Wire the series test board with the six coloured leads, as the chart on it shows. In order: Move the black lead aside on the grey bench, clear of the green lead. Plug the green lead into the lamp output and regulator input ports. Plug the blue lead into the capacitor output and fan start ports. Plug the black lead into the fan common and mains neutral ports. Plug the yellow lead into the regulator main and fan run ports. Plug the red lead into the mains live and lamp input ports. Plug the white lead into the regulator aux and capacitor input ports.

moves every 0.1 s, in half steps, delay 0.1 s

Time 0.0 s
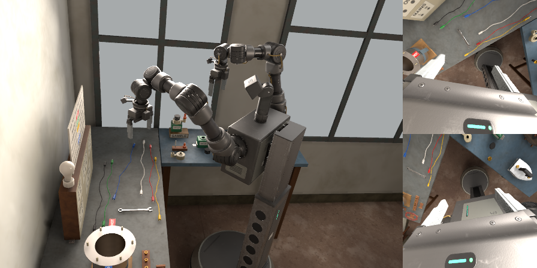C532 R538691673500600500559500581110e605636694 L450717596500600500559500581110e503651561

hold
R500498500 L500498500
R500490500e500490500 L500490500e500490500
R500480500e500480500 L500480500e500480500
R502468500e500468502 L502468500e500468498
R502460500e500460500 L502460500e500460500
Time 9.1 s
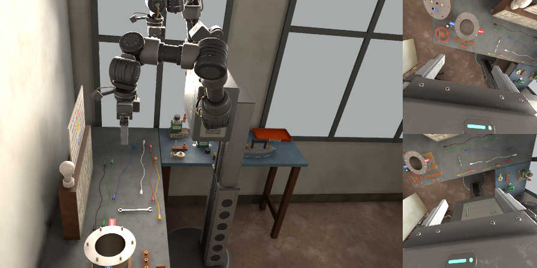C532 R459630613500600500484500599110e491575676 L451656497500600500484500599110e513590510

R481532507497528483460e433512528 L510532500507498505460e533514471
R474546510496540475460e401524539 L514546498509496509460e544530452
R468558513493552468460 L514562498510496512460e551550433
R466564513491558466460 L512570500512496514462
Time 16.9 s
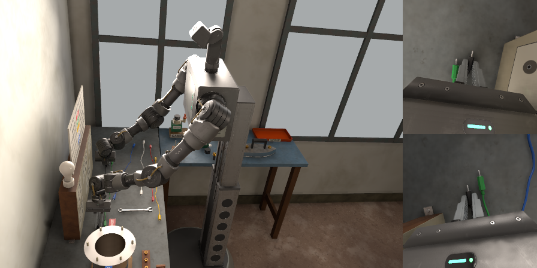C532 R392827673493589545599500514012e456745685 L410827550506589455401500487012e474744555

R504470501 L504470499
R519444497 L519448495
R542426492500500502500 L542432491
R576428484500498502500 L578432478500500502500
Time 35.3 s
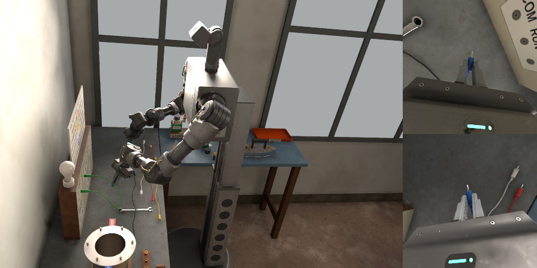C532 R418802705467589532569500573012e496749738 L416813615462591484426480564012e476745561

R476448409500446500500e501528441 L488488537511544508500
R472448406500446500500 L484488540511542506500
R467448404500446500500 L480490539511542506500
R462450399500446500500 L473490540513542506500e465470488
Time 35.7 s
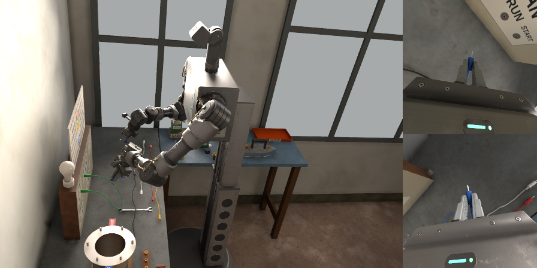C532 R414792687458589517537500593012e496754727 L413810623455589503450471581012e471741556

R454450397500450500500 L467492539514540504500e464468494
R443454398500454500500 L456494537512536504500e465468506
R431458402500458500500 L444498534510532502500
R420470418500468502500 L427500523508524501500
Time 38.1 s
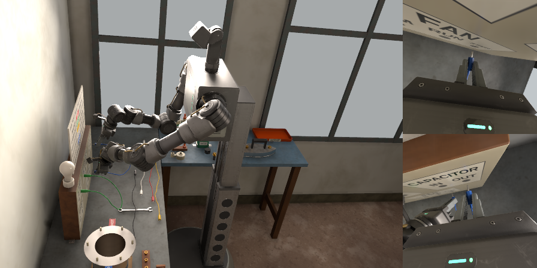C532 R386778653455589493485500599012e475755689 L388810633459585532487459590012e457728565

R486500498 L486498500
R486500498 L486500498
R484498497 L484500497
R480500497 L480500497
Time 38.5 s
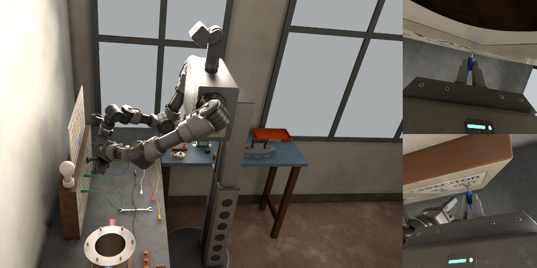C532 R383778653456589493484500599012e473754688 L386809633459585533487459590012e455727568

R476500496500500502500 L478500497500498502500
R476500496499500504500 L474500496497498504500
R472500496499500506500 L470500495499498506500
R472500496499500506500 L470500495499498506500
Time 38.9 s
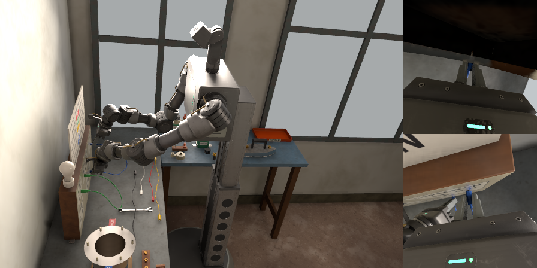C532 R380778652456589493484500599012e470753688 L383810632459585532487460591012e454725571

R470500497 L470500495
hold
hold
R486500500497500504500 L486500498502498502500
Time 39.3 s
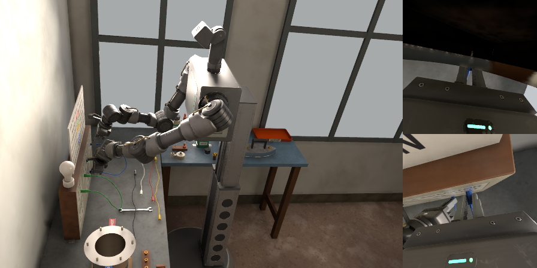C532 R380778652456589493484499599012e469753688 L383810632459585532488460591012e454725573

R500500500498500502510 L498500500502500500510e499502480
R502500500500500500500 L500500500e497502481
hold
L506500501
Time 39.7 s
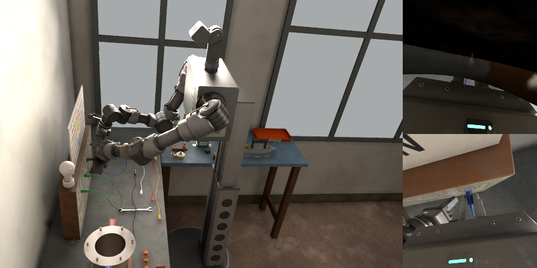C532 R380779652456590493484500599022e470753687 L382810632459585532487459590022e454724570

R506496503 L508496501
R510490502 L512488498
R514482502500502500500 L521478493498498500500
R523468496498508500500 L542462478498490500500
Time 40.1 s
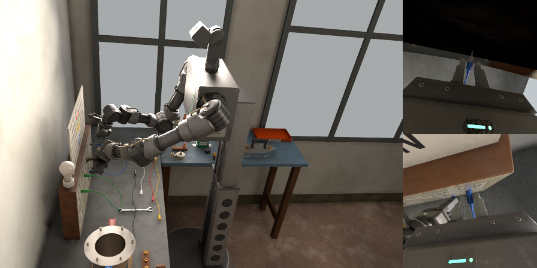C532 R381778653456589493484500599022e471754687 L384809632458585533488459590022e454725568

R532456493498516500500 L566446468496480499500
R538454488496524499500 L585440453494470499500
R539462486496532497500 L596442444492460499500e543534432
R538478488494538497500 L597454437492454499500e556548454
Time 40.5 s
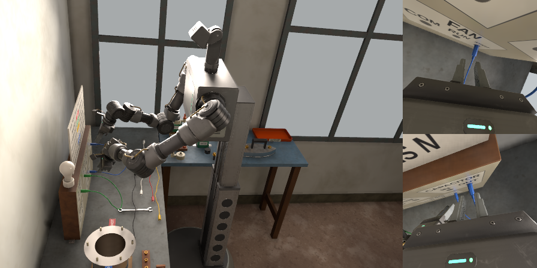C532 R386770651455589496494501600022e472754687 L395799626455586525476462589022e459730553

R538492490494540499500 L594464432490452498500e589576488
R540510492494542499500 L589476425490450496500e630606525
R544518493494544499500 L588486417489450494500e654606553
R551530498494544499500 L587498409489448492500e649586556
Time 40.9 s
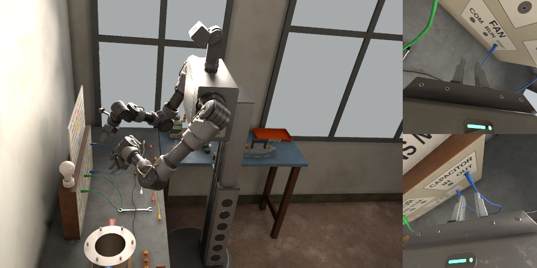C532 R394768649456590505521505598022e470753693 L414791613452587505449467579022e476744548

R553538500496544499500 L586506404489448492500e631560543
R556552505498546500500 L581514401489448490500e608540519
R556558505498548500500 L575520399489450490500e591528502
R560566507498548500500 L569528396490450488500
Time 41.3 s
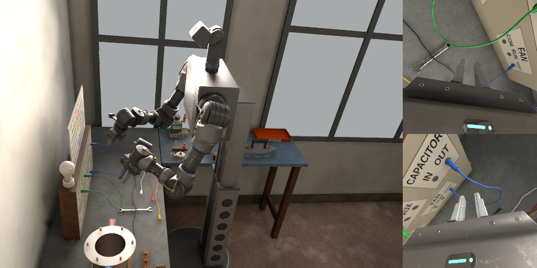C532 R404775649459590515549508587022e469753700 L430792595458589484423474559022e502757556

R561570510498548500500 L567534395492452489500
R563576514500548498500 L564540393494452487500
R564580516502548498500 L558544392496454487500
R564582518503548496500 L550550389496456487500e541500470
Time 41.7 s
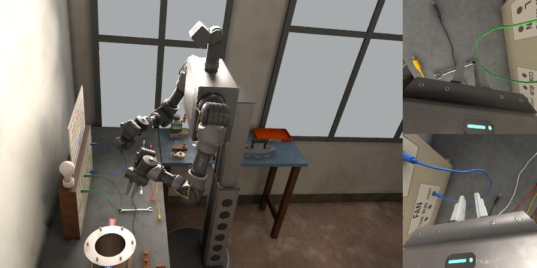C532 R416789651466590528575508566022e470753704 L443798574473591468407483532022e516760552

R564584520503550496500 L542554387496456485500e531498469
R561584522503550494500 L536558388498458486500e520496467
R559582522505548493500 L530558389500460486500e510492463
R551574520503542492500 L524560403500466488500
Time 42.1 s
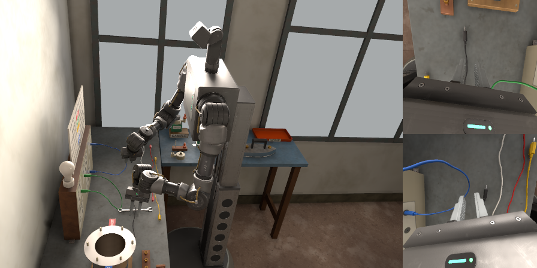C532 R429806655480590539593505537022e475755703 L452808552493592461400493502022e523760546

R540564516503534492500 L515554421502472490500
R523542510501522496500 L506538452501482494500
R508522503500510498500 L501520482
R500508502 L500508498
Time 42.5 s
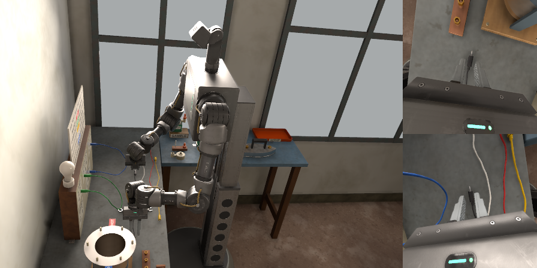C532 R437819658494589545599500513022e480757700 L455819535507592462402500482022e522758539

hold
hold
hold
R500510500 L498510502
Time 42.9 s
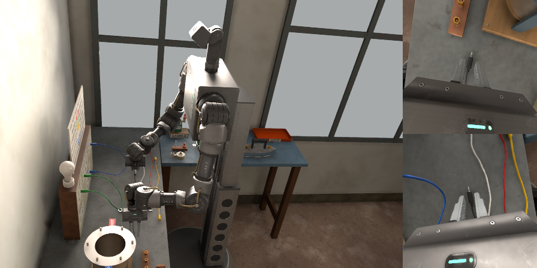C532 R437820659495589545599500512022e480757699 L455820535507592462402500482022e522758538

R500520500502500500500 L498522502
R500528500 L498528502498498500500
R498528500 L498528500e494492477
R498522500 L498520500e497494481
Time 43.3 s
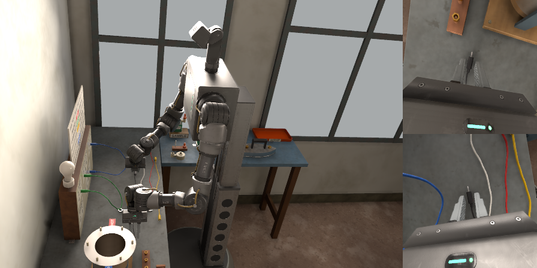C532 R437823659495589545599500512022e480757698 L455823535508592462402501481022e520757536

R500514500 L500514500e500498488
L500506502e499500496
R502504500500500500478 L500504500500500502478e499500496
R500502500
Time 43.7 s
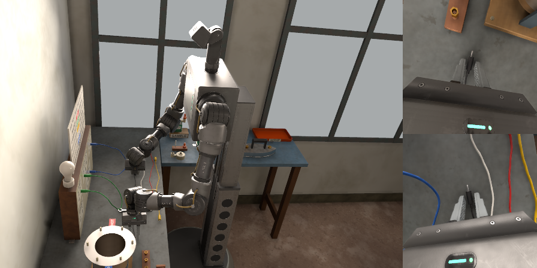C532 R437826659495589545599500512022e480757697 L455827535508592461402500481022e519756533

hold
hold
hold
hold
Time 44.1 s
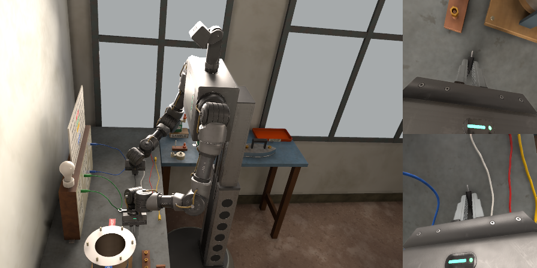C532 R437827659495589546599500512012e480757697 L455827535507592461402500481012e519756533

R500498500 L500498500
R500486500500498502500 L500488500500504500500
R500470500500494502500 L498476500500508502500
R499446496499482504500 L491458494499518508500
R498428489497468506500 L482446489498530514500
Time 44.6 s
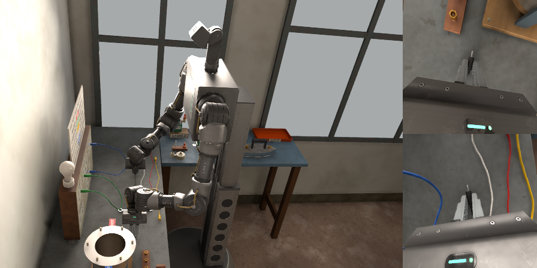C532 R437823658492589545599501515012e480757698 L454824535505592461401499484012e520756533

R493416483497454508500 L471438481499540522500
R487416478496448510500e482488540 L461442480500546524500
R478422474496444510500 L454448483500550524500
R470430473494442509500 L451456488502550525500
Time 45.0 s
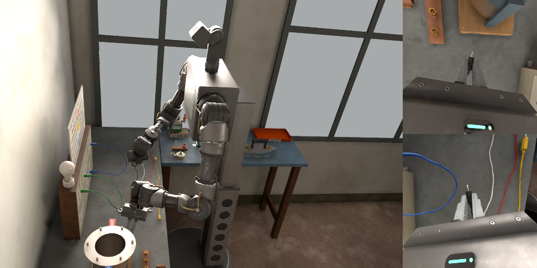C532 R435807655474589537589507545012e476755706 L448812532481590462402484512012e524752522

R460438469495442507500 L450462494506552525500e461396364
R455448466493442507500 L451468500510552524500
R449458464493442507500 L452474509512552524500
R443466461491440507500 L451478516512552524500
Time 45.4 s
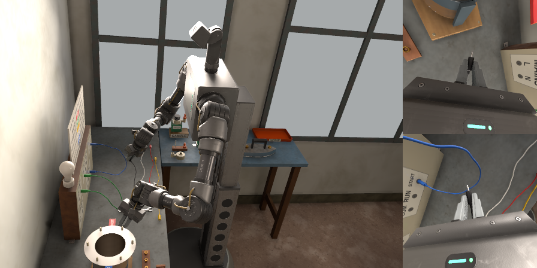C532 R427795649458588520564514576012e472752711 L439805531455586477416468544012e518734498

R440476456491442507500 L451482529515554523500
R437488449489444504500 L447486538517554519500
R438500444491446503500 L446494548518554517500
R439512436491448503500 L444502556518556513500e465494501
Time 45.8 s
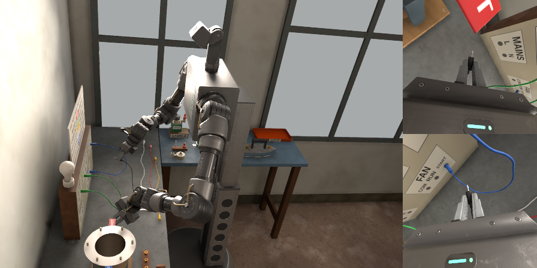C532 R415791639452587496529521593012e473752712 L429802537440580505442452566012e516725490

R443524428491452503500 L443508566518556511500e449500512
R446536418492456501500 L440512571519554507500
R452550407494464501500 L433518574518552503500
R456558398494470499500 L428522570514546500500
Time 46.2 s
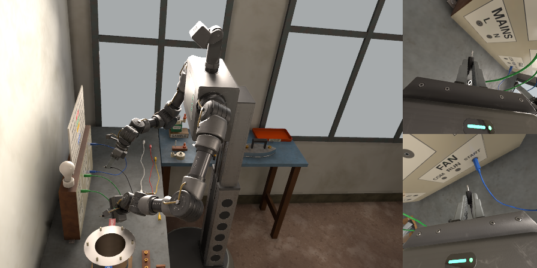C532 R404796624455586476498526597012e474754701 L418804550442573537473440575012e508725492

R459558402496480499500 L425524551508534499500
R463552413498488500500 L430524531504520499500
R473538439 L449518512502508498500
R482524463 L469510505
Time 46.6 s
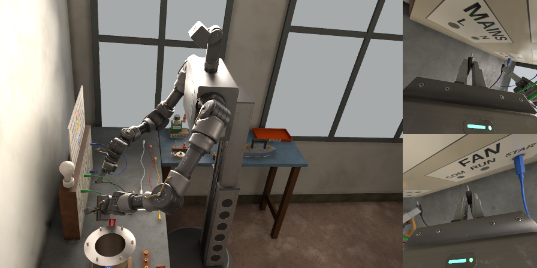C532 R396807606459586469485527595012e463750688 L404809560452570552488436576012e490728503

R492512485 L486504502
hold
hold
hold
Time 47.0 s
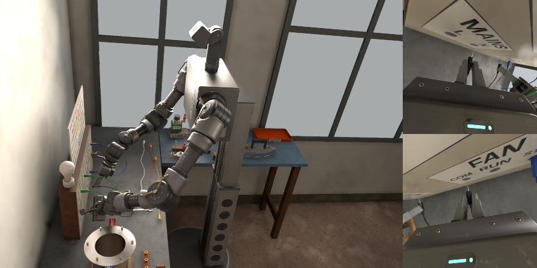C532 R394809603459586469486528595012e461748682 L401809560452570553488436576012e485729506

R500500500
hold
hold
L502500498
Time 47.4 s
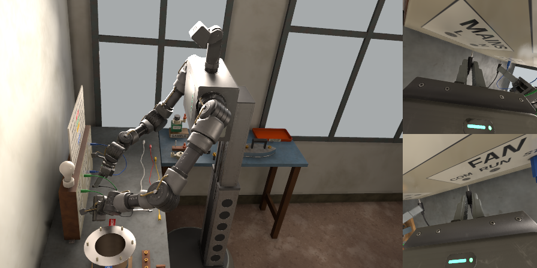C532 R394809603459586469486527595012e461748682 L401809560452570553488436576012e486729506

hold
hold
hold
R494500499500498500500 L494500499500502502500
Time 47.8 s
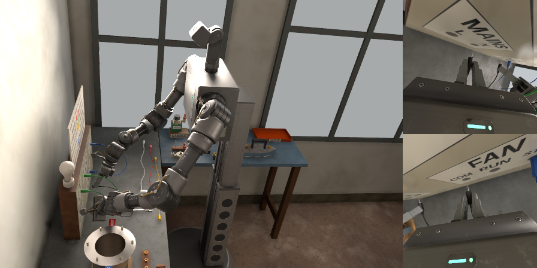C532 R394809603459586469486527595012e461748682 L401809560452570553488436576012e486729506

R488500498 L488498500500504502500
R484500499 L484498499
R486500500e486492498 L484500497
R486498498 L486500498
